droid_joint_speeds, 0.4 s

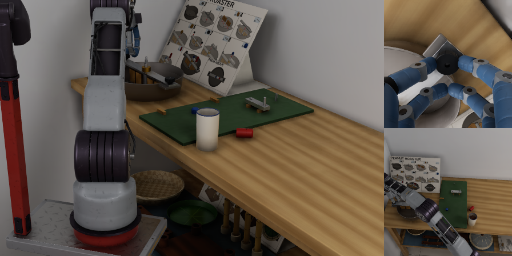R joints -17 41 53 -5 86 14, 980 178 90, 2 -9 -100, 100 5 2, 24, tips 18 -20 147, 18 20 147, -18 7 142, -18 -7 142. Torso joints 173. Camera -901 -532 656, 89 23 -38, 26 -97 2

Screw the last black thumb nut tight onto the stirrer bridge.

[0.02, 0.05, -0.09, 0.13, 0.19, 2.15, 0.93, 0.000, 0.000, 0.000, 0.000, -0.005, -0.002, 0.000, 0.000, 0.000, 0.000, 0.000, 0.000, 0.000]
